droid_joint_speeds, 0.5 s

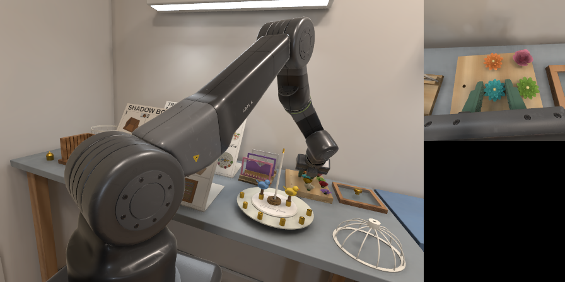R joints 29 64 56 44 28 118, 744 -344 840, 68 -1 -73, 0 -100 0, 36. Torso joints 449. Base. Camera -157 -173 1162, 93 26 -25, 29 -95 9

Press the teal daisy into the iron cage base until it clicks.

[0.00, -0.04, 0.01, -0.05, 0.03, 0.06, 0.70, 0.000, 0.000, 0.000, 0.000]
